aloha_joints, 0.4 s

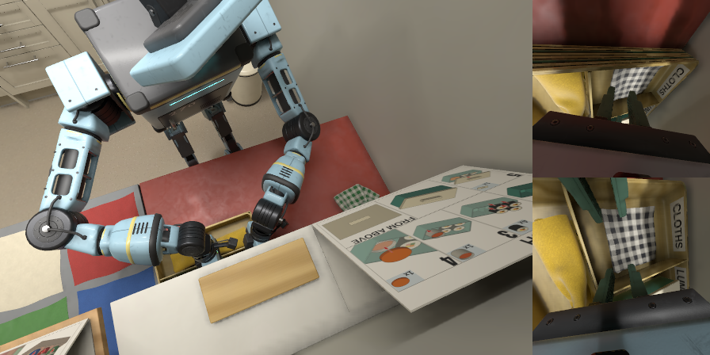R joints 109 44 -96 103 -121 63 -13, 597 -194 77, 47 9 -88, 87 -18 45, 25. L joints 91 3 -67 70 55 -65 -48, 620 -101 79, 35 -45 -82, 87 -18 46, 23. Torso joints 413. Base. Camera 650 -111 964, -26 21 -94, 54 84 4
[1.591, 0.051, -1.175, 1.216, 0.959, -1.135, -0.832, 0.21, 1.909, 0.759, -1.673, 1.792, -2.117, 1.107, -0.231, 0.23, 0.413, 0.000, 0.000, 0.000]

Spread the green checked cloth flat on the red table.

[1.585, 0.126, -1.181, 1.441, 0.876, -1.187, -0.704, 0.21, 1.939, 0.807, -1.663, 1.960, -2.204, 1.185, -0.121, 0.23, 0.413, 0.000, 0.000, 0.000]
